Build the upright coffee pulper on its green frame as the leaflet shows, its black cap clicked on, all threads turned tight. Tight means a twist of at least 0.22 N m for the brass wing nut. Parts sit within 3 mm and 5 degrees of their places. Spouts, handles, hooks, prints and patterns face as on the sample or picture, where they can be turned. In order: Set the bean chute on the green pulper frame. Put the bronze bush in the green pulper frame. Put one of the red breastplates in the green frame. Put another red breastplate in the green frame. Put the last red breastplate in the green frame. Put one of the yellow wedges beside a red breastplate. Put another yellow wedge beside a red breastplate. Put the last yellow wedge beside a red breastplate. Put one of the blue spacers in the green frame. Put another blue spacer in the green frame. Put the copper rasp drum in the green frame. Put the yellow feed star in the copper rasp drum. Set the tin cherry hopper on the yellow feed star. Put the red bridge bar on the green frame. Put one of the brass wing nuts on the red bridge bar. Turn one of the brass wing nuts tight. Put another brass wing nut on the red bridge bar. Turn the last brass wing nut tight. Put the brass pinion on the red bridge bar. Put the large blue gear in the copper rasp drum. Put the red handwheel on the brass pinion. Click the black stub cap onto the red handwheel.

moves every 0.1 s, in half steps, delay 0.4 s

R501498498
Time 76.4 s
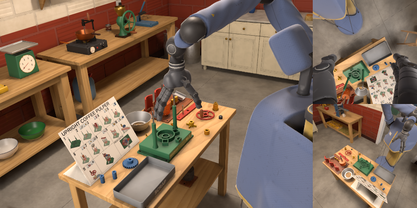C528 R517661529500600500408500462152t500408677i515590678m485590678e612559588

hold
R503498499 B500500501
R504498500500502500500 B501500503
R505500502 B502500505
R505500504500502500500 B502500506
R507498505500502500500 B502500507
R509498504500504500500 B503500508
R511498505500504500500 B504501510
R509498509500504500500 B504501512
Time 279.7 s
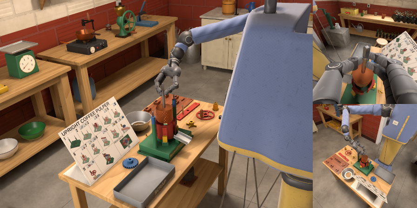C528 R502686624467548419407499537007t500484676i515513678m485514677e640618703

R500508511
R499512506
R502514501
R501518498
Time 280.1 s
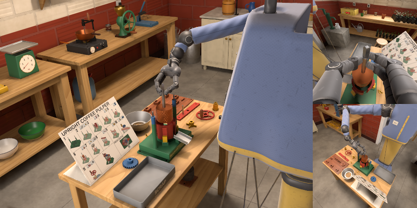C528 R502686624467548419407499537007t500484676i515513678m485514677e640618703

R501526498
R501536498
R503540497
R503540497e494510499
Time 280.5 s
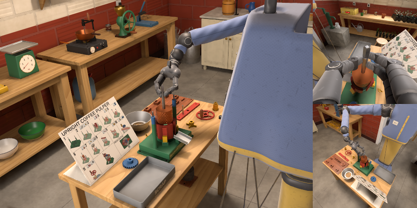C528 R502689626468548419407499537007t500484676i515513678m485514677e640619703

R501534498e494508499
R501524498e494508499
R501518498e496510498
R501512498e498506499
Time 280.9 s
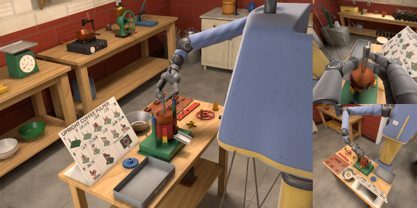C528 R502697626468548419407499537007t500484676i515513678m485514677e638622703

R503508499e500502500
R503502499
hold
R501496498
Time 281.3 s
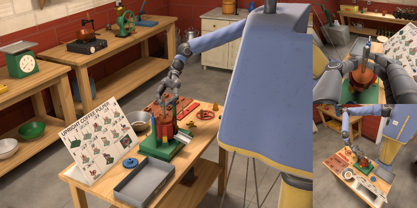C528 R502704626468548418407499537007t500484676i515513678m485514677e637624703

hold
hold
hold
R501498492503500499500
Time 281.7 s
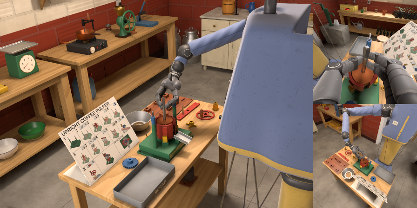C528 R502706626467548419407499537007t500484676i515513678m485514677e636624703

R500504489505500498500
R501506487507500499500
R500504489505500498500
R501502492
R501498494503500499500
hold
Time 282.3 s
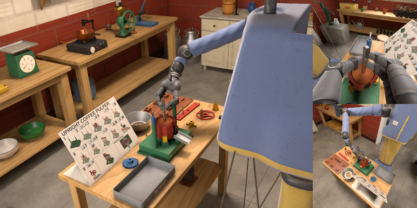C528 R502707625468549419407499537007t500484676i515513678m485514677e635625703

hold
hold
R502498496t500512495i500490496m500491497
Rt500501500i500499500m500499500
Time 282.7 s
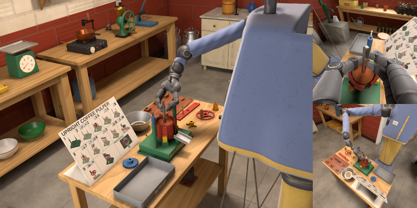C528 R502709624468552421407499537007t500484676i515513677m485514677e635625703

R502496496t500499500i500501500m500501500
Rt500497500i500503500m500503500
Rt500497499i500504499m500504499
R500494496t500492500i500510500m500509500
R499486497t500492500m500509500
R501476498t500495501m500507501
R501466498
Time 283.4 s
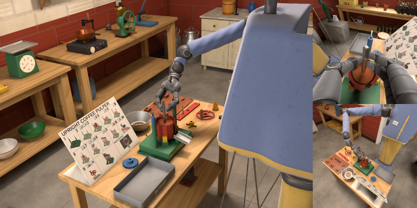C528 R502709624468553421407499537011t500481676i515515678m485515678e634625703

R502460496t500499500
R501464498
R501472498
hold
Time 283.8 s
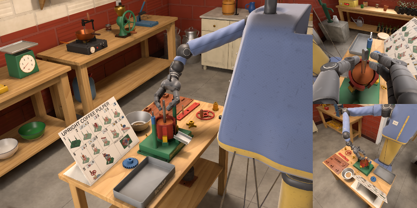C528 R501707624468553421407499537028t500474676i515524678m485524678e635624703

hold
hold
R502466496t500497500i500504500m500504500
R504438502502500501500
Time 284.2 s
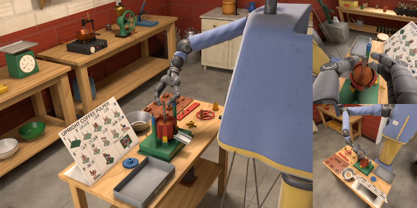C528 R502700624468553421407499537030t500473676i515525678m485525678e636622704

R517430525512496503500
R535444550523492503500e530452502
R553474569531488505500e540452498
R563504576533486504500e538464497
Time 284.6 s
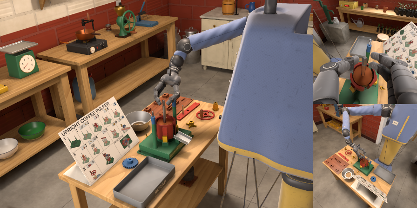C528 R502700624468553421407499537030t500473676i515525678m485525678e637621704

R569526576536482503500
R570534575539480502500
R568544569539480502500
R565550566541478501500
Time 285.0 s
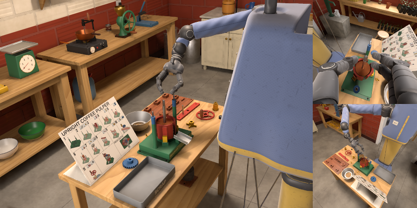C528 R508687633470563428406491532037t500470676i515529678m485529678e644612703

R561562560542476499500
R554572552541476496500
R547584543539474495500
R539592535539474495500e476510505
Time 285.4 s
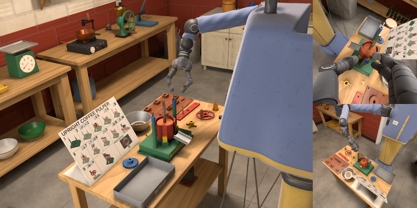C528 R521693647476577441403484519037t500470676i515529678m485529678e652609702

R532598527538476493500
R526602520536476492500
R519604513534476493500
R512604507532478492500
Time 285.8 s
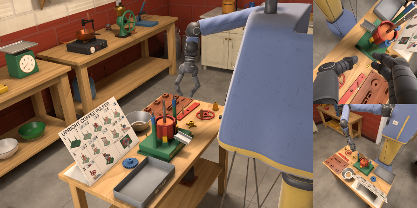C528 R534710661485592463402482495037t500470676i515529678m485529678e653609702

R508592501527482492500
R505576498520486494500e453530503
R503556497512490497500e467520501
R501538498510494498500
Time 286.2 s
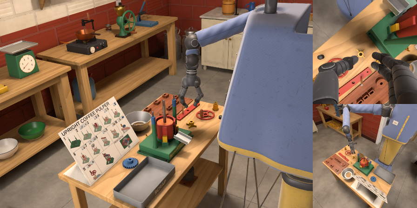C528 R540731667494599484404490474037t500470676i515529678m485529678e645614703

R502520496
R502510496
hold
hold
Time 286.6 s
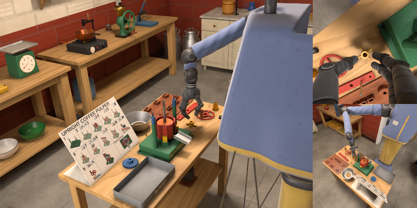C528 R541748668500600498407499463037t500470676i515529678m485529678e634621704

R499498497
hold
hold
hold
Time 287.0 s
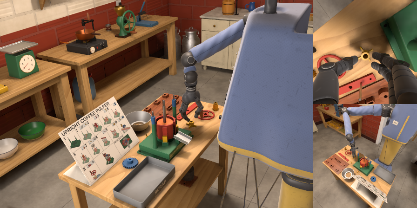C528 R541752668500600500407500463037t500470676i515529678m485529678e633622704

R501512498
R499528497t500503500i500496500m500496500
R499532497t500511500i500488500m500488500
R501528498t500511500i500488500
R501518498t500501500i500499500m500499500
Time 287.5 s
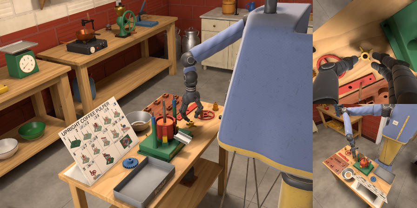C528 R541752668500600500407500463037t500470676i515529678m485529678e632622704

R501510498t500503499i500498499m500498499
Rt500504498i500498498
Rt500508498i500493498m500494498
Rt500507498i500493498m500494498
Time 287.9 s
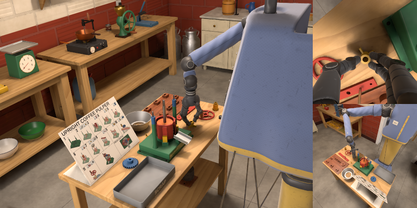C528 R541759668501600500407501463020t500477677i515521679m485520678e631625704

Rt500508498i500493498m500494498
Ri500493498m500493498
Rt500509497
Ri500492498m500492498
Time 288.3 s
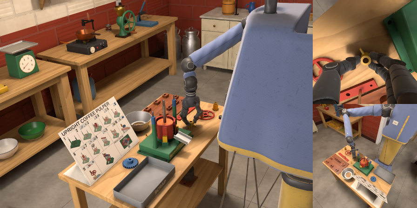C528 R541760668500600500407500463019t500478676i515520678m485520678e631626703

R499492497t500510497
R499488497t500511496i500492497m500491497
R501482498i500491497
R502480496t500512496m500490497
R501484498t500512495
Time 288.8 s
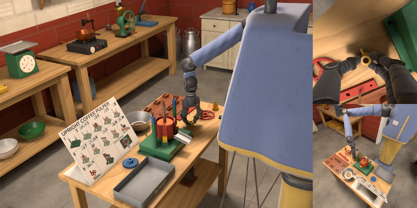C528 R541760668500600500407500463018t500479676i515519678m485519678e631626703

Ri500490497m500490496
Rt500512495m500489496
R499494497t500513495
R500492496i500489496
